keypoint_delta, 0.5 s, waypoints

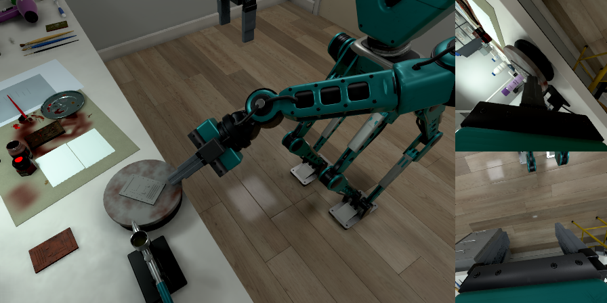R 6 356 699, 0 100 0, 53 0 -85, 94. L -115 456 327, -80 51 -31, 59 58 -57, 0. Camera 1265, -3 76 65, 100 4 0

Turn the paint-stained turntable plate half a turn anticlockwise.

R500500500 L471502541500500500500500500
